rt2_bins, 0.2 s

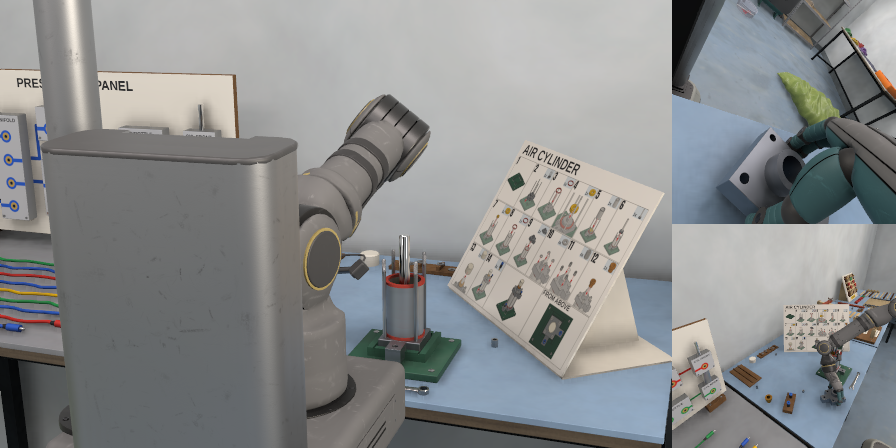R 431 169 822, 0 0 -100, -80 60 0, 60, tips 12 3 105, 18 75 106, 4 76 105. Base. Camera -842 -407 1414, 90 34 -27, 35 -94 -2

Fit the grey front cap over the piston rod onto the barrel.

0 128 128 138 128 128 128 112 128 128 128 128 128 128 128 128 128 128 128 128
